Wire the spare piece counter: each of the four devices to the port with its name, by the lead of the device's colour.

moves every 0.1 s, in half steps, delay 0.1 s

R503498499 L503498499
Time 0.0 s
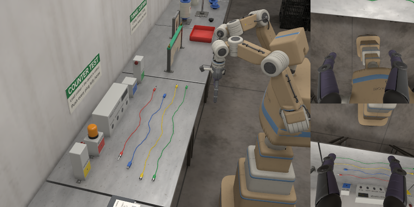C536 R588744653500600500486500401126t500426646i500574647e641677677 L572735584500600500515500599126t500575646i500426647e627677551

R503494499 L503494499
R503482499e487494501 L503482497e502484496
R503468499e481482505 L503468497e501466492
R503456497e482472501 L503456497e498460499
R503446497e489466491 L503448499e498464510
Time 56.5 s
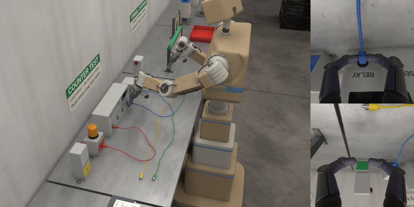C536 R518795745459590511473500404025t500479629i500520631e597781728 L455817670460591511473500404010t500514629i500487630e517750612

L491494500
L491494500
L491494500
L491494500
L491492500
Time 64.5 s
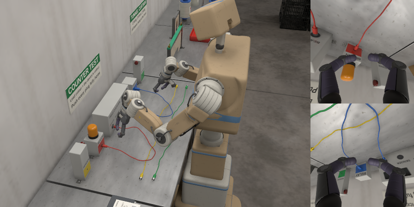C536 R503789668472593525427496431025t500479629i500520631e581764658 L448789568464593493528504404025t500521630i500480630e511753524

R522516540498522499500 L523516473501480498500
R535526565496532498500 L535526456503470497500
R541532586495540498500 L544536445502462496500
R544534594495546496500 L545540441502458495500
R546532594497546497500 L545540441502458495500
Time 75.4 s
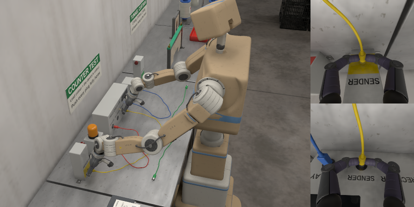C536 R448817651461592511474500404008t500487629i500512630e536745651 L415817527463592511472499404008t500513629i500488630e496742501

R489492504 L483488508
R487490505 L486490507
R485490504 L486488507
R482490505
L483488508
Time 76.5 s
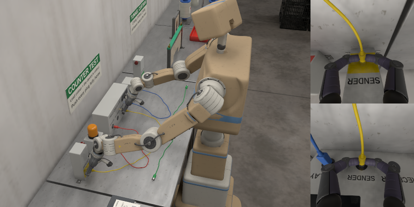C536 R448817651462592511474501403008t500487629i500512630e534744651 L414817528463592510472499404008t500513629i500488630e494741503

Rt500498500i500502500 L493492506t500502500i500498500
Rt500496500i500504500 L494494504t500504500i500496500
Rt500493500i500507500 Lt500508500i500492500
R507492499t500492501i500508500 L509492500t500508501i500492500
R517476496t500496501i500505501 L517474496t500504501i500495501
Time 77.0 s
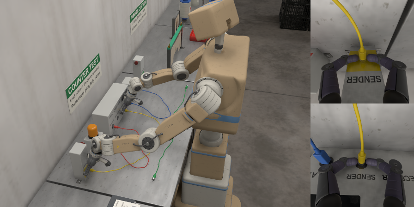C536 R446817651461591511474500404020t500481629i500517630e535744651 L412817528462592511472500404021t500520629i500483630e495741502

R526458496500504500500t500500501 L524458495500494500500t500500501
R535444496498520499500 L532446492501480498500
R545440496496534498500 L541440487503468497500
R559450500496538498500 L549448482503462497500
R567464506497540497500 L555460474502460496500
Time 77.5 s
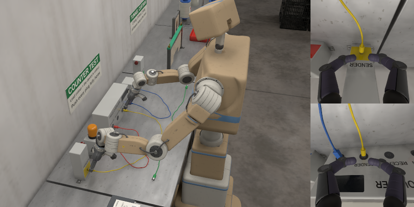C536 R453806650463592515461499408025t500479630i500521631e543751652 L419806526462592507485501401026t500521630i500479631e502747498

R573480513495542496500 L560476467502460496500
R573496519495540498500 L560494463502462496500
R562506518496534498500 L552504466502466496500
R547512516499524497500 L540510474502474496500
R536514513499514497500 L529512480499484497500
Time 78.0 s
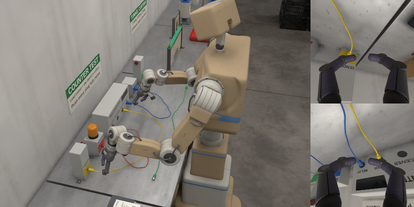C536 R473802654472593523430496429025t500479630i500521631e554758655 L435802516464593495522503403026t500521630i500479631e515757500

R524510510 L521510487
R513506506 L511504494
L505500498
hold
R502496501
hold
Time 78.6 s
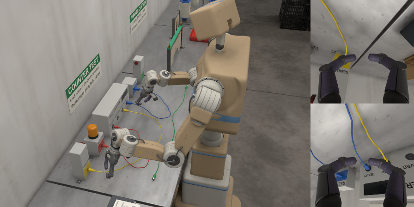C536 R477805655473593524427497432025t500479630i500521631e558759657 L438804514465593493527502404026t500521630i500479631e518759498

B500494500
B500483500
B499470500
L505494509500500500500 B499459500
B499451501
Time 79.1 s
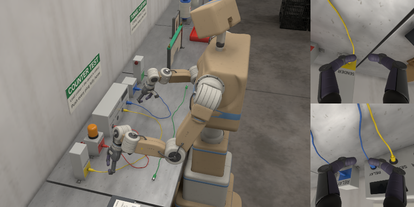C536 R480804664474593524427497432025t500479630i500521631e561759664 L440805523465593493527503404026t500521630i500479631e521759506

B499443501
B498438500
B498435500
B499437500
B499440500
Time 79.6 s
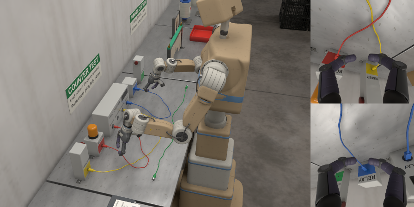C536 R489805696473593524427497431025t500479630i500521631e569759694 L450804554465593493527503404026t500521630i500479631e530759535

B498446500
B499454500
B499463500
B499475500
B500488500
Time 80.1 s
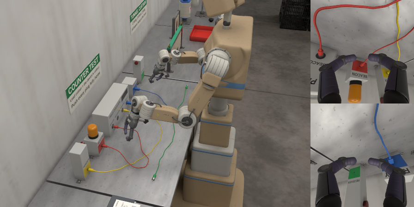C536 R496805721473593524427497431025t500479630i500521631e577759720 L457804579465593493527502404026t500521630i500479631e537759562

L501498494
hold
hold
hold
hold
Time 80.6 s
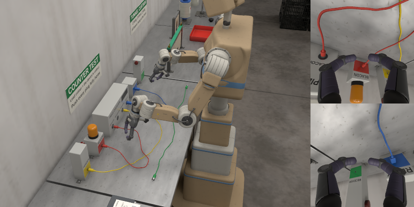C536 R496804721473593524427497431025t500479630i500521631e578759723 L457805580465594493527503404026t500521630i500479631e538759565

hold
hold
R504498500500502500500 L503496497500498500500
R521496503500510500500 L514496482500490500500
R539496506498520499500 L529498465501480498500
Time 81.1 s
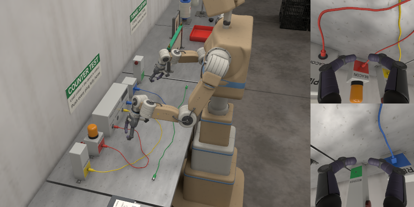C536 R497805722474593524426497433025t500479630i500521631e578759723 L458804579465594492528503404026t500521630i500479631e538759565

R561500510496532498500 L544498445502468496500
R577502514496542498500 L554500428502458496500
R581504514495544496500 L557502420502454496500
R584506513495546496500 L557506420502454496500
R581508514497546497500 L555508419502454496500
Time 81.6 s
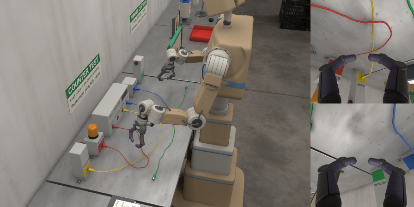C536 R515805725485595528408496462025t500479630i500521631e587761728 L471805561473595484560504420026t500521630i500479631e548763565

R580512516497546497500 L555510419502454495500
R583516515495546496500 L557514420502452495500
R579516513495544498500 L556516422500454496500
R577520514495546498500 L554520421500454496500
R577526514497544497500 L553526425502456496500
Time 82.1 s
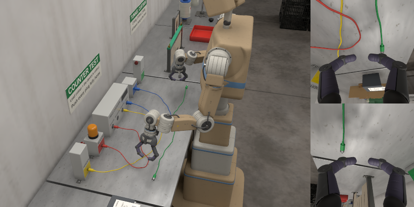C536 R538810728499596527400498504025t500479630i500521631e600762733 L486810539486596477588502453026t500521630i500479631e557764562

R567530512497534497500 L546528435502468496500
R551530509499522497500 L535528450501480498500
R534528506 L523526468
R518524504500502500500 L514522482
R508514501 L507512494498500499500
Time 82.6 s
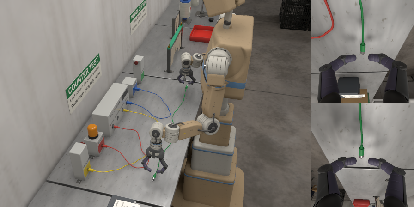C536 R552818731507597525404500527025t500479630i500521631e612761734 L495818525493597476596500473026t500521630i500479631e563764556

hold
hold
hold
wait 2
L499498502
hold
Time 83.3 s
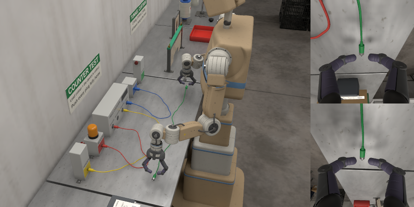C536 R552819731507597525404500527025t500479630i500521631e613762733 L496819524493597475596500474026t500521630i500479631e564764554

hold
hold
R502514505511500496500 L501510498489502504500
R504528511522500494500 L500526496479506508500
R502530510522500494500 L503532497477508507500
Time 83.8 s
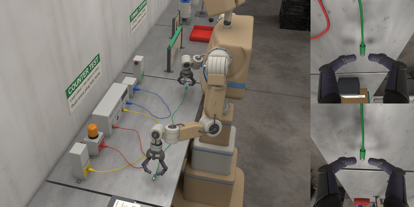C536 R552822732509595531404500527025t500479630i500521631e612761734 L495821524491595470596500472026t500521630i500479631e565763551

R503526503517500496500 L504528502484506506500
R502520501510500498500 L504520502492502503500
R502514501 L504514500
R503506499
R503502499
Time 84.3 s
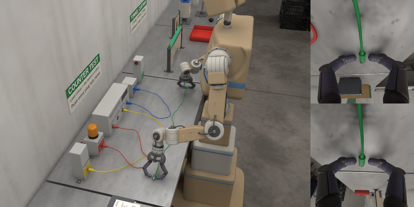C536 R552827733511590541404500527025t500479630i500520630e605760738 L495827523487591460595500469025t500521630i500479630e567757538

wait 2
Rt500505500i500495500 Lt500495500i500505500
hold
Li500505500
Rt500502501i500496501 Lt500498501i500504501
Rt500502501i500496501 Lt500498501i500504501
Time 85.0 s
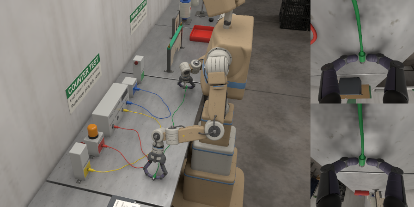C536 R552828733511591541404500527015t500484629i500516630e605760737 L495828523487591460595500469016t500516629i500484630e567757538

Rt500502501i500496501 Lt500503501i500504501
Rt500501499i500496498 Lt500499499i500505498
Rt500509494i500484490 Lt500490494i500516490
Rt500516489i500475481 Lt500482488i500524481
Rt500516489i500475481 Li500524481
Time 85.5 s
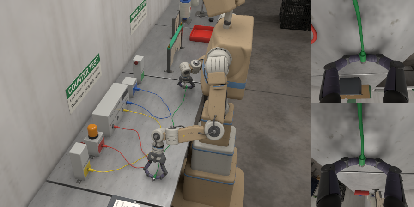C536 R552828733511591541404500527010t500486629i500512629e605760737 L495828523487591460595500469010t500515629i500489629e567758538

R499486502t500514492i500478486 L499486502t500485492i500522486
R492466503t500510495i500483491 L491462505t500489495i500517491
R480450506500488500500t500508496i500487493 L471442516500510500500t500492496i500513493
R467446510498470499500 L446430533500524500500i500514492
R459450515498460499500 L432432551500534500500
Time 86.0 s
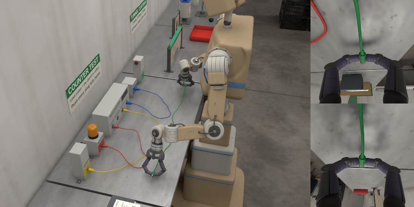C536 R550821733510591541403500523009t500486629i500512630e604759739 L492821525486591461594500466008t500513629i500488630e566759541

R449456517500456500500 L428440564500542500500
R444462517500456500500 L429452576498546499500
R444466517500456500500 L434464587500548500500
R443470516500456500500 L442472592500546500500
R442472518500454500500 L448476599501546498500
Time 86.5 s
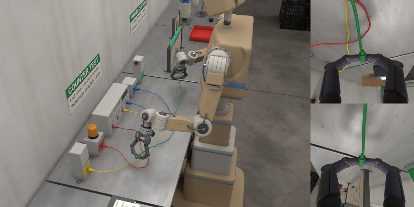C536 R535810737494591541401501483009t500486629i500512630e601759741 L472807544472591469574500433008t500513629i500488630e553761550

R439476519498454499500 L454480604503546499500
R439480519498456499500t500509495i500485491 L462486606502546501500
R439482519500456500500 L468490608502548501500
R437482520499456502500t500511494i500482489 L474494609501546498500t500491495i500515491
R437486520499454502500t500513492i500480486 L478498610503546499500
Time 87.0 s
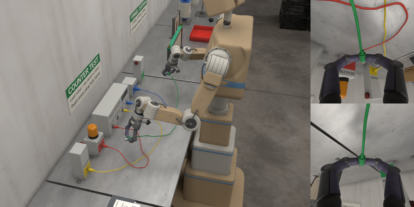C536 R517805742479592533417501444009t500486629i500512630e597761734 L460803573463591484538499407008t500513629i500488630e541759560

R437490520500454500500t500515491i500477484 L483502613503546499500t500490494i500517489
R434496521502454501500t500517489i500475481 L486506616503548499500t500488493i500520487
R434502521499454502500t500518487i500472478 L489510615502548501500t500486491i500522484
R441514520500456500500 L493518610502544501500t500484489i500525481
R444526517500456500500 L496526608503542499500t500482488i500527479
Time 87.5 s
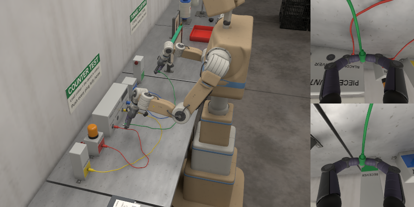C536 R499804748467592520449500414008t500487629i500512630e584761724 L454805605460592501495499400008t500513629i500488630e531755568

R452536514499462502500 L499534598503532499500t500482487i500528477
R465546511499478502500 L497538577
R481542509502492501500 L497536547
R489532504502498501500 L495530522
R497518503 L498518505
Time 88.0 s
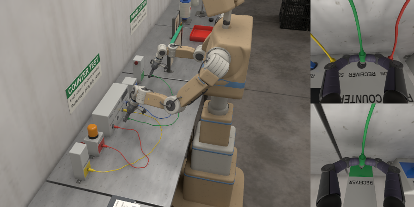C536 R487815751463592510473500404008t500487629i500512630e574756727 L453815628462592510473500404008t500513629i500488630e523749577

R500506500t500517489i500473480 L500506500
Rt500513492i500478485 Lt500483488i500527479
Rt500510494i500482489 Lt500486491i500523484
Rt500507496i500486492 Lt500490494i500518489
Rt500508496 Lt500492496i500514492
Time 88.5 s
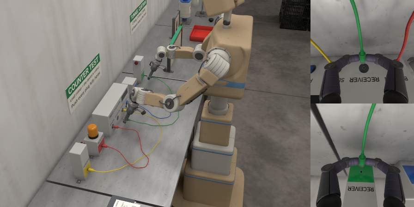C536 R486818752463592511473500404008t500487629i500512630e573755728 L452817629462592511473500404008t500513629i500488630e522749579

hold
L504498495
hold
hold
hold
R491492500499498502500 L491492500
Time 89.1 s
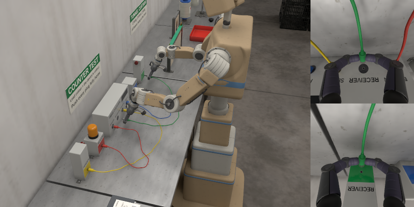C536 R486818752463592511473500404009t500486629i500512630e573755728 L452818629462592511473500404008t500514629i500488630e523749578

R481488503501498503500 L481490505500502500500
R478490506501498503500 L476492505
R480492506 L476492505
R483492504 L483494504
R487494501 L488496503
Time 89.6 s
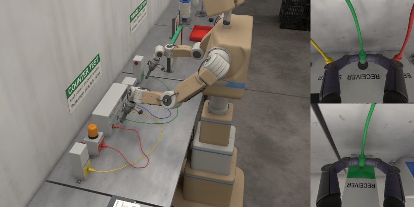C536 R481816753461592510475500403009t500486629i500512630e569752729 L447817630462592511472500404008t500514629i500488630e519745582

R489496500 L490494502
R493494501 L493494501
Rt500510494i500484490 L496494500t500490494i500517489
R494494499t500512492i500481487 Lt500488492i500520486
Rt500514490i500478484 Lt500486491i500523484
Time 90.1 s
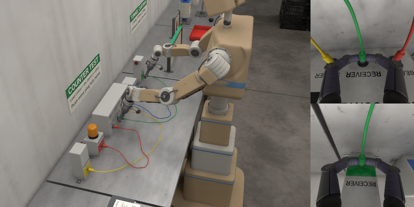C536 R479816753461592510475500403009t500486629i500512630e566750730 L444816631462592511472500404008t500513629i500488630e517742585

Rt500516490i500476482 Lt500484489i500525481
Rt500519486i500471476 Lt500481486i500529476
R494494499t500520486 L496494500t500480486i500530475
R491492500t500521485i500469474 L493494501t500479485i500531474
R488492501 L493494501
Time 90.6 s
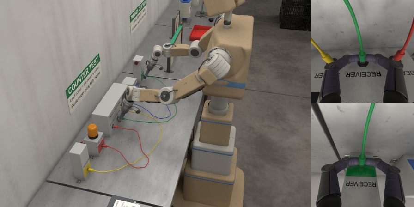C536 R478816753462592510475500403008t500487629i500512630e565750730 L444817631463592511472500404008t500513629i500488630e516742585

R488492501 L490492502
R488492501 L489492504
R486490502 L488492503
R484490502
R483490504 L489492504
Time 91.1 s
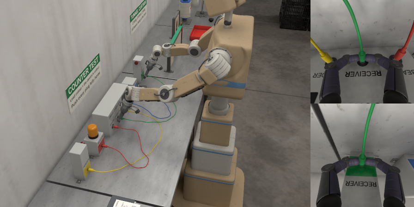C536 R478817754462592510475500403008t500487629i500512630e564749730 L443817631463592511472500404008t500513629i500488630e515740587

R481488503 L488492503
R481488505 L485490504
R479488504 L483490504
L483488504
R484488502
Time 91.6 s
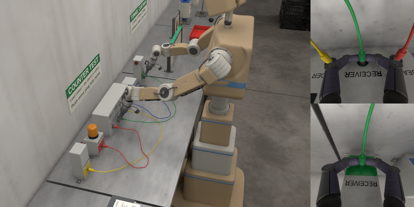C536 R477817754462592510475500403008t500487629i500512630e562747731 L443817631463592511472500404008t500513629i500488630e515739588

hold
hold
R488490501t500516489i500475482 L489490504t500484489i500526482
R491492500t500506497i500490495 L495492502t500494497i500510495
Rt500499500i500501500 L496492500t500501500i500499500
Rt500497500i500503500 L496492500500500500500t500503500i500497500
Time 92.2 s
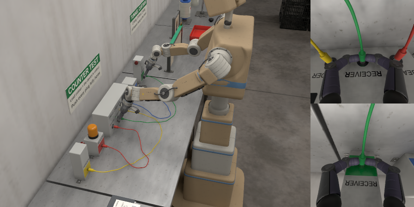C536 R477817754462592510475500403008t500487629i500512630e562748731 L443817631462592511472500404008t500513629i500488630e515740588

Rt500495500i500505500 Lt500505500i500495500
R506494496t500492501i500508500 L504494500t500508501i500492500
R513480495t500493501 L513482495t500506500
R520466494t500496500i500504500e517516490 L520466494t500502500i500496500
R531452490t500500499 L530452491i500499500
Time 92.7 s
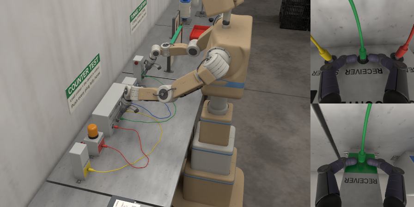C536 R476815754461592510475500403024t500479630i500519630e564749730 L442815631462592511472500404024t500521630i500480630e515741586

R539442486t500501500 L541442487
R548442486 L548442484
R553448484 L553448484
R550460487500500500500 L548460484
R540472489 L541474487
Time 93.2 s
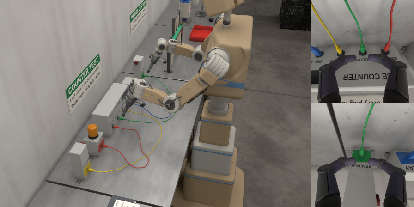C536 R487801751461591510475500403026t500479630i500521630e573757724 L453801628462592511472500404025t500521630i500479630e523749579

R528482491 L530484491
R520490494 L522490494
R511494496 L512494497
hold
hold
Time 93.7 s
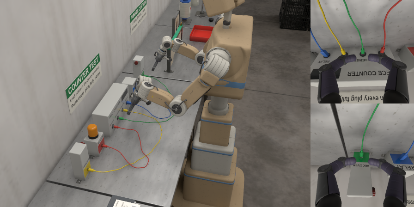C536 R494797749461591510475500403026t500479630i500521630e577759719 L460798626462592511472500404025t500521630i500479630e530754581

hold
R503496499
hold
hold
hold
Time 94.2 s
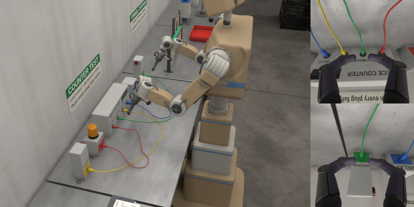C536 R494797749461591510475500403026t500479630i500521630e577759719 L460798626463592511472500404025t500521630i500479630e530754581

hold
hold
hold
hold
hold
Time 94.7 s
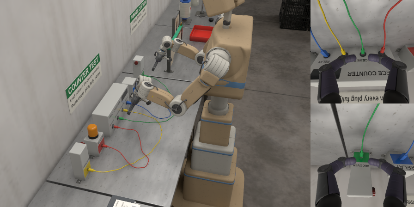C536 R494797749461591510475500403026t500479630i500521630e577759719 L460798626463592511472500404025t500521630i500479630e530754581

done
